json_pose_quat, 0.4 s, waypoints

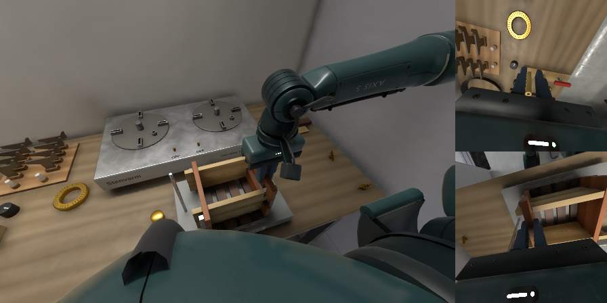R 303 -181 968, 0 0 -100, 0 100 0, 11. L 450 431 1037, 0 0 -100, -100 1 0, 18. Base. Head -18 48. Camera 104 -25 1317, 64 -21 -74, -31 -95 0
{"right": {"position": [0.303, -0.181, 0.968], "rotation": [0.000, -0.001, 1.000, 0.000], "gripper": 0.011}, "left": {"position": [0.450, 0.431, 1.037], "rotation": [0.000, -0.705, 0.709, 0.001], "gripper": 0.018}, "base": [0.000, 0.000, 0.000], "head": [-0.314, 0.836]}

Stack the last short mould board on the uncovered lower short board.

{"right": {"position": [0.303, -0.181, 0.939], "rotation": [0.001, 0.003, 1.000, 0.003], "gripper": 0.000}}
